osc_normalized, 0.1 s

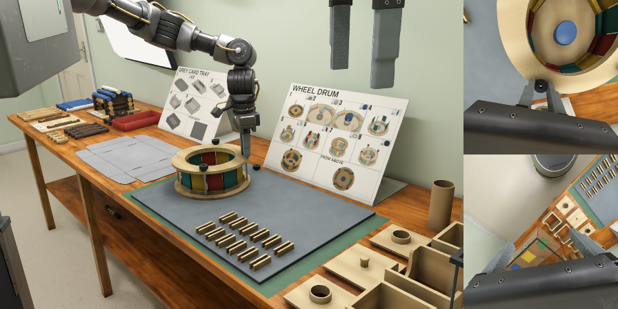R 540 -284 472, 0 0 -100, 0 100 0, 110. L 494 441 116, 0 0 -100, -8 100 0, 24. Base. Camera 358 -732 552, 7 93 -35, 99 -10 -6

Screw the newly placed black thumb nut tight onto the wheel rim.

[0.000, 0.000, 0.000, 0.000, 0.000, 0.000, -1.00, 0.000, 0.000, 0.000, 0.000, 0.000, -0.004, 1.00, 0.000, 0.000, 0.000]
